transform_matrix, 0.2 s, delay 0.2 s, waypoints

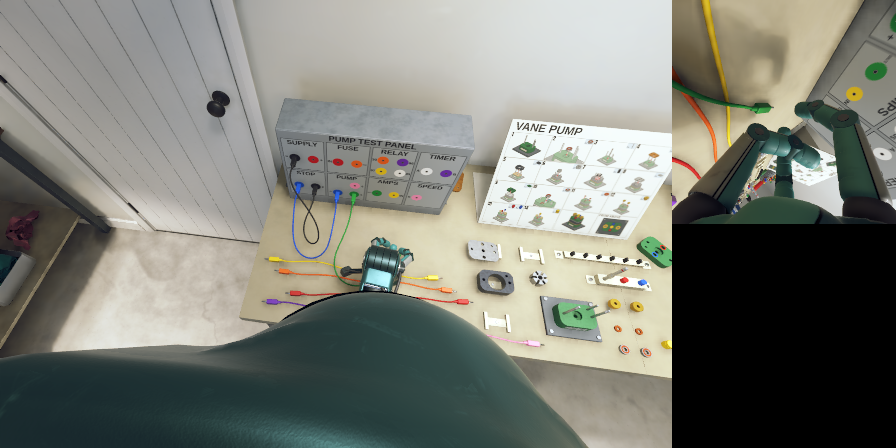R 481 -8 898, 76 -13 -64, 63 -10 77, 35, tips 0 30 106, 20 12 153, -20 12 153. Base. Head 18 61. Camera 92 21 1688, 47 16 -87, 32 -95 0
matrix: 0.163 0.630 0.760 0.481 0.987 -0.104 -0.126 -0.008 -0.001 0.770 -0.638 0.898; gripper: 0.035; thumb: 0.000 0.030 0.106; index: 0.020 0.012 0.153; middle: -0.020 0.012 0.153
base: 0.000 0.000 0.000
head: 0.321 1.057

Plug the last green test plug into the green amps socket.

matrix: 0.192 0.631 0.751 0.473 0.981 -0.120 -0.150 -0.018 -0.004 0.766 -0.643 0.885; gripper: 0.034; index: 0.021 0.012 0.153; middle: -0.020 0.011 0.153
head: 0.319 1.056
